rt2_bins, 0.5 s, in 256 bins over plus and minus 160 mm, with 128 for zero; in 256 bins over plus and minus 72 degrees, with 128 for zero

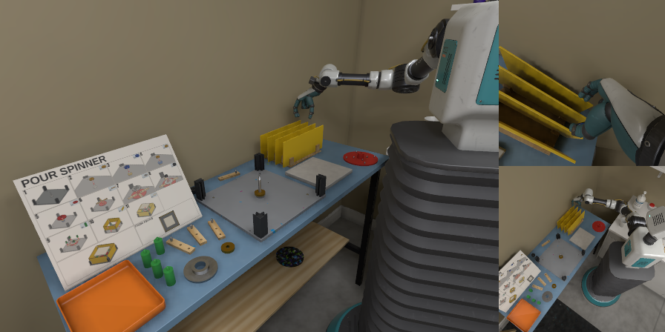R 452 -596 171, 3 13 -99, 89 -46 -4, 58, tips 15 11 124, 24 84 125, 6 84 125, -10 40 66, -21 39 60. Base. Camera 305 786 573, 27 -86 -44, -96 -28 -5

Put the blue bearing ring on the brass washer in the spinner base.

0 98 67 95 117 130 124 100 128 128 128 128 128 128 128 128 128 128 128 128 128 128 128 128 128 128
